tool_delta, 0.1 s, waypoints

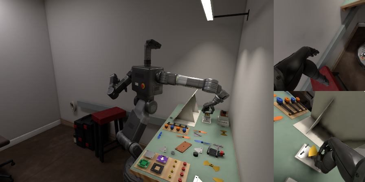R 643 548 1246, 0 100 0, -91 0 41, 3, tips 18 33 106, 18 58 108, 6 45 63, -10 42 56, -22 42 51. L -183 478 1782, 0 100 0, -83 0 -56, 96, tips 15 12 123, 21 -106 124, 4 -106 125, -13 -107 122, -28 -104 102. Base. Camera 1463, 0 25 97, 100 0 0

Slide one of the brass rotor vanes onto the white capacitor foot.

R499500507500500500497t500505497i501493497m500500500r500499501l501499501 L500500500 B500500500
